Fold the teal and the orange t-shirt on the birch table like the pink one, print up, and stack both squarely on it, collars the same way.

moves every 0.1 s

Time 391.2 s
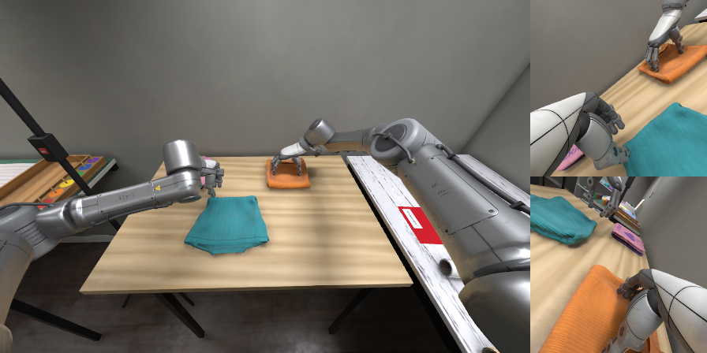C540 R523631416500600500402500518094t510496634i525606636m507605635r488607631e574551337 L456614372500600500495500400030t515473634i524426635m506427635r489426631e378580302

Rt500500499m500501500
Rt500504500i499497500m500498500r500497500
Rt500511501i499493501m500496500r500494500
Rt500514502i499491501m500494500r500494500
Rt500507500i500494500r500495500
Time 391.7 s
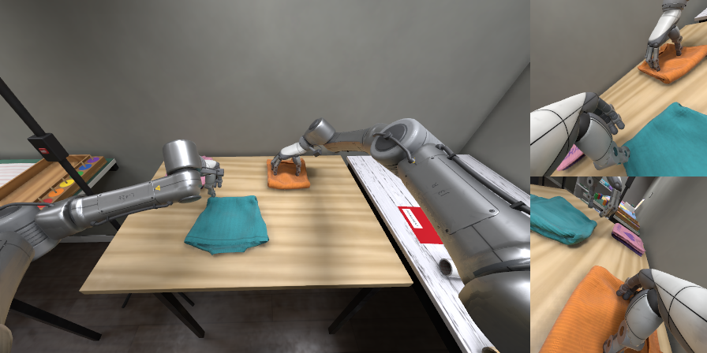C540 R523631416500600500402500518077t511507636i524600637m506601635r489601631e574551337 L456614372500600500495500400030t515473634i524426635m506427635r489426631e378580302

Rt499501500i500498500r500496500
Rt499497499r500496500
Rt499498499i500499500m500498500r500496500
Rt499497499i500500499m500499500
hold
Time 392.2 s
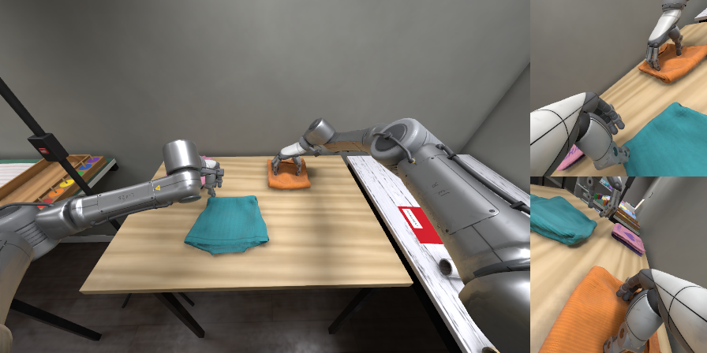C540 R523631416500600500402500518079t511504634i524599636m506599635r489596631e574551337 L456614372500600500495500400030t515473634i524426635m506427635r489426631e378580302

Ri500499500m500499500r500498500
Rm500498500r500498500
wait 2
Rt500499500
hold
R501501498
R501502498i501500500
R500502498e496514501
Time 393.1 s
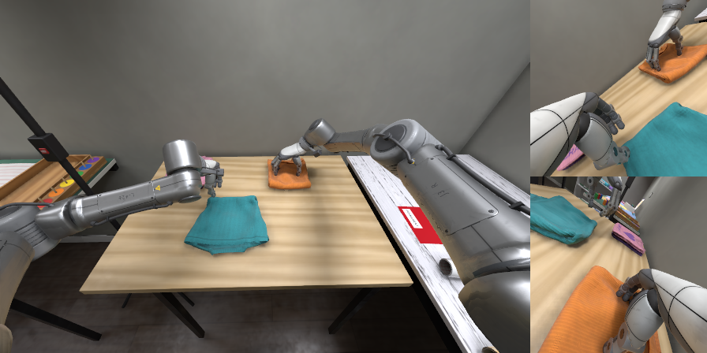C540 R523631416500600500402500518079t511503634i525598636m506598635r489594631e574552337 L456614372500600500495500400030t515473634i524426635m506427635r489426631e378580302

R501502498500501500500
R505502496500504500500
R507502493500507499500
R509501491500509499500
R510501491500510500500
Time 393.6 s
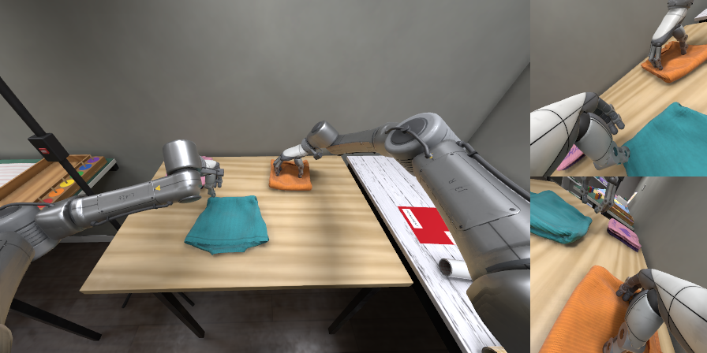C540 R526631414500600501404500528080t511503634i525599636m507598635r489594631e580548336 L456614372500600500495500400030t515473634i524426635m506427635r489426631e378580302

R511502491500511500500
R512502490499513500500
R512501488499514500500
R513501488500514500500
R513502489500514499500
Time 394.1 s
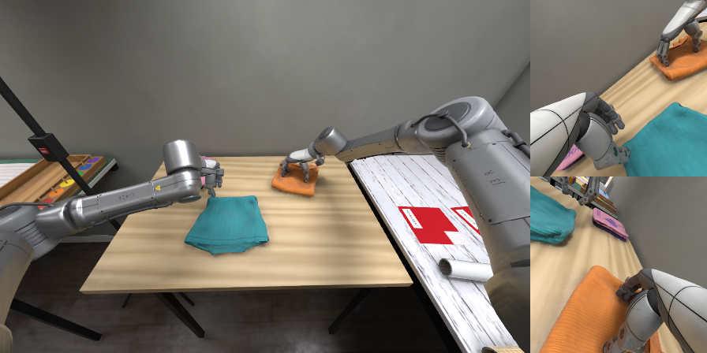C540 R531632409500600501414499551080t511503634i525599636m507598635r489594631e591540333 L456614372500600500495500400030t515473634i524426635m506427635r489426631e378580302

R512501490500513499500
R511501490499511500500
R510502491499510500500
R508501493500509499500
R506501494500507499500
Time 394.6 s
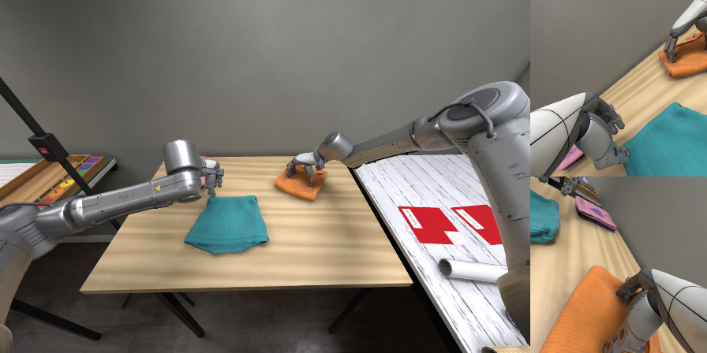C540 R536631406500600501425499567080t511503634i525599636m507598635r489594631e596533330 L456614373500600500495500400030t515473634i524426635m506427635r489426631e378580302

R504501496499504500500
hold
R502502498
hold
R501501498
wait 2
R504501496500504500500
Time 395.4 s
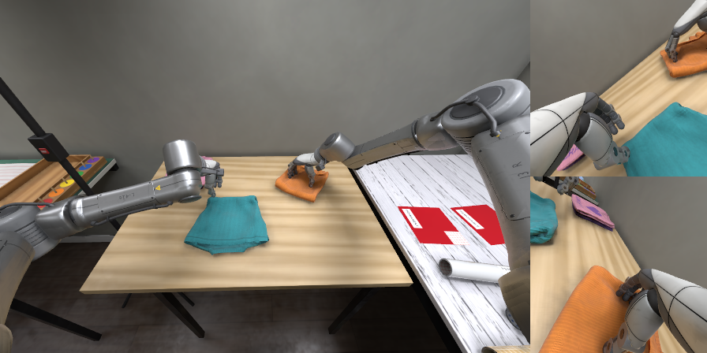C540 R537631405500600500427499568080t511503634i525599636m507598635r489594631e597532330 L456614373500600500495500400030t515473634i524426635m506427635r489426631e378580302

R507501494500508500500
R508501493499510499500
R507501493499510499500
R507501493500510500500
R508501493500510500500
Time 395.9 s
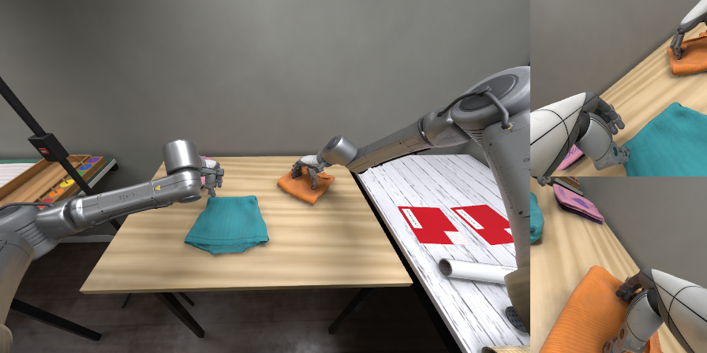C540 R540631403500600501439499580080t511503634i525599636m507598635r489594631e598527328 L456614373500600500495500400030t515473634i524426635m506427635r489426631e379580302

R508501493499511499500
R508501492499511499500
R508500492500511500500
R509500492500512500500
R510501492500513499500
